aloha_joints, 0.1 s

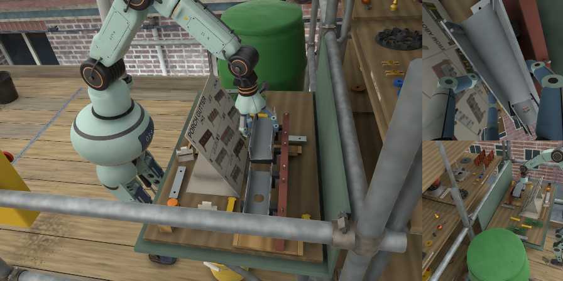R joints 12 31 95 4 44 45, 539 -111 195, 10 0 -99, 50 -87 5, 66, tips 0 -27 146, 60 34 147, -24 14 146. Torso joints 310. Base. Camera 622 -947 879, -21 73 -65, 98 18 -11
[0.214, 0.537, 1.653, 0.065, 0.766, 0.790, 0.47, 0.000, -0.027, 0.146, 0.060, 0.034, 0.147, -0.024, 0.014, 0.146, 0.310, 0.000, 0.000, 0.000]

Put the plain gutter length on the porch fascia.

[0.209, 0.562, 1.613, 0.045, 0.815, 0.810, 0.36, 0.000, -0.025, 0.145, 0.052, 0.030, 0.148, -0.019, 0.014, 0.145, 0.310, 0.000, 0.000, 0.000]
